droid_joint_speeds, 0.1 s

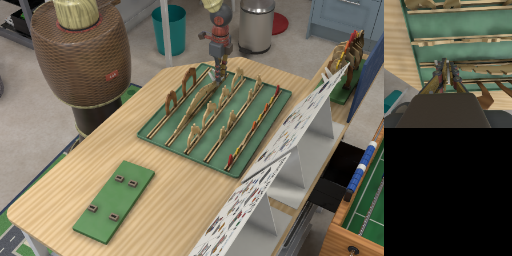R joints -32 31 35 85 0 29 16, 514 303 69, -1 -1 -100, 28 -96 1, 6. Torso joints 294. Base. Camera 1472 -710 1171, -53 47 -71, 69 72 -3

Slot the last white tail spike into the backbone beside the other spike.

[0.00, -0.01, 0.00, 0.01, 0.00, -0.01, 0.00, 0.85, 0.000, 0.000, 0.000, 0.00]
